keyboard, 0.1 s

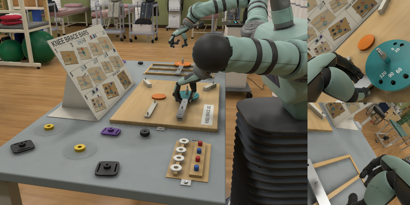R 121 312 1517, 0 100 0, -99 0 -16, 21, tips 13 16 90, 14 63 92, 5 37 63. L 110 395 1007, 1 100 7, 98 1 -22, 16, tips 12 -26 104, 17 -55 105, 3 -55 105. Base. Camera 432, 0 37 93, 100 1 0

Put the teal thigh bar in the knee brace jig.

R> z4 thumb 1 -4 6 index 0 5 7 middle 0 1 9 L> x15
